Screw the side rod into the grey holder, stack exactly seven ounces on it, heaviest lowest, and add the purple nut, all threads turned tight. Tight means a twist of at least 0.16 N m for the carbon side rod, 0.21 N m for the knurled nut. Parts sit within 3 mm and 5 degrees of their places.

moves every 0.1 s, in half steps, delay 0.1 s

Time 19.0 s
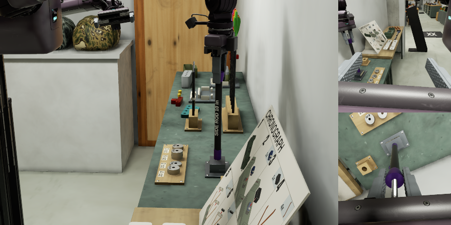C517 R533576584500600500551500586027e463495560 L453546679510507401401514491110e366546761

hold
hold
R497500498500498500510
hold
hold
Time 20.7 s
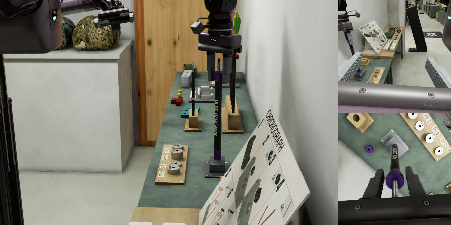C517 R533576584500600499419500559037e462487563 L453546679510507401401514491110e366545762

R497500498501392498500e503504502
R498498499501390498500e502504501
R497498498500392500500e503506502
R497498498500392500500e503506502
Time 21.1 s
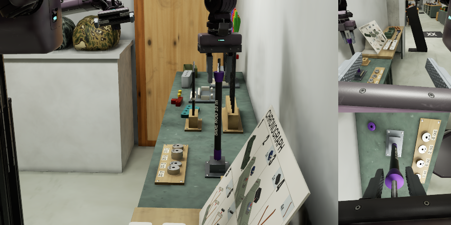C517 R533576584500600500402500480037e462488563 L453546679510507401401514491110e366546762

R497500498500392500500
R498500499500392500500e501502506
R498498499501390498500e504508500
R497500498502392501500e503508499
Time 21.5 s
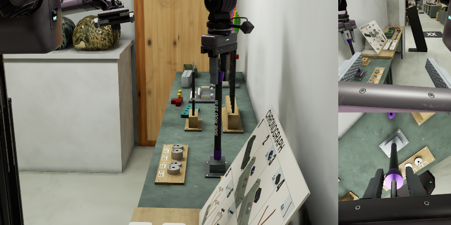C517 R533576584500600499448500415037e462487563 L453546679510507401401514491110e366546761

R497498498500392500500e504502505
R497498498500392500500e501502506
R497498498500392500500e501502506
R497498501500390500500e503500507
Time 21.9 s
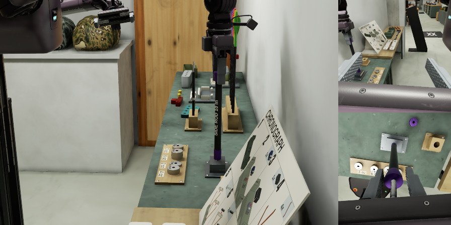C517 R533576584500600500527500404037e461488563 L453546679510507401401514491110e366546762

R497498501502390501500e503500507
R497500498502392501500e504506505
R497500498500392500500e503508502
R498500499501392498500
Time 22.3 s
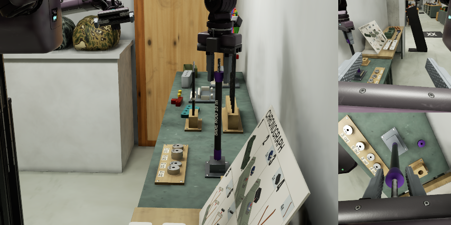C517 R533576584500600500589500455037e462488563 L453546679510507401401514491110e366545762

R498498499502392501500
R497498498500398500500
R497498498500438500500
R497498498500478500500
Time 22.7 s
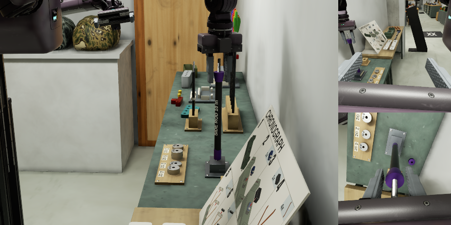C517 R533576584500600500594500533037e461485564 L453546679510507401401514491110e366545762

hold
R497500498500500500463
hold
hold
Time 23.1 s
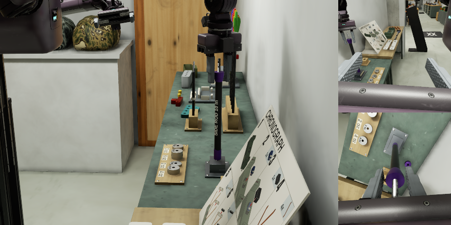C517 R533576584500600500590500543037e461484565 L453546679510507401401514491110e366545762

hold
hold
hold
R497498498500508500500
R497498498500548500500
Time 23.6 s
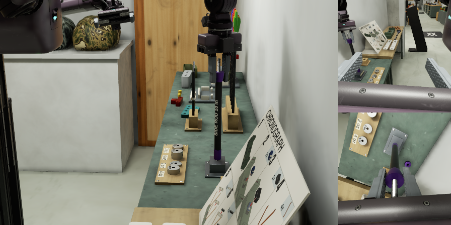C517 R533576584500600500590500543027e461484565 L453546679510507401401514491110e366545762

R497500498500588500500
R497500498500606500500
R497500498501608498500
R497500498501608498500
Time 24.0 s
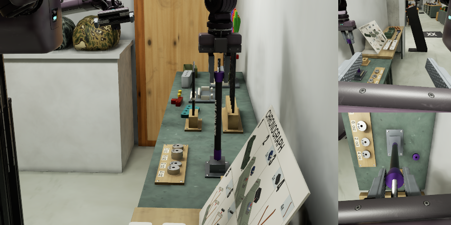C517 R533576584500600500599500488027e462488563 L453546679510507401401514491110e366545761

R498500499500610500500
R497500498500610500500
R497500498498608499500e503510499
R498500496498608499500e501498506
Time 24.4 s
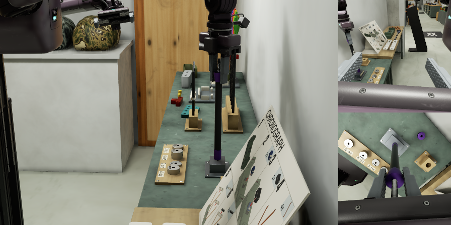C517 R533576584500600500558500419027e463493560 L453546679510507401401514491110e366545762

R498500496498610499500
R498500496498610499500e503504507
R498500496498608499500e503494511
R498500496498608499500
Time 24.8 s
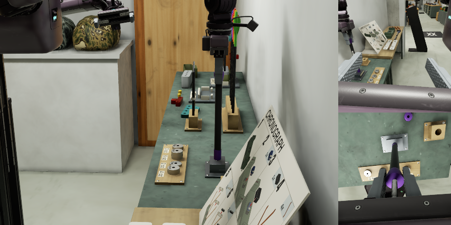C517 R533576584500600501480501402027e463493560 L453546679510507401401514491110e366546762

R498500496497610501500e504502509
R498500496499610502500e503496514
R496500495499610502500
R496500495499610502500e505504510
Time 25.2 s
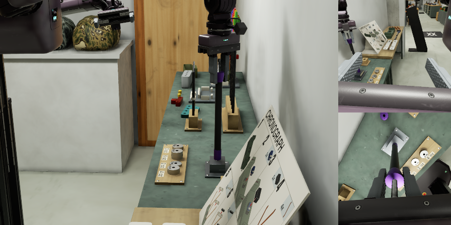C517 R533576584501600500414501449027e462492560 L453546679510507401401514491110e366546762

R496500495499610502500e506500513
R496500495499608502500e505502510
R496500495499608502500e504500512
R495500497499610502500e504502509
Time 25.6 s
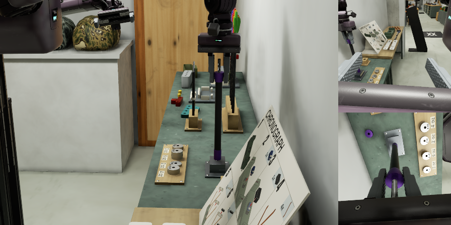C517 R533576584500600500404500529027e463493560 L453546679510507401401514491110e366545762

R495498497500610500500e505504508
R495498497500610500500e503502507
R495498497500608500500e502504504
R495500497500608500500e503500507
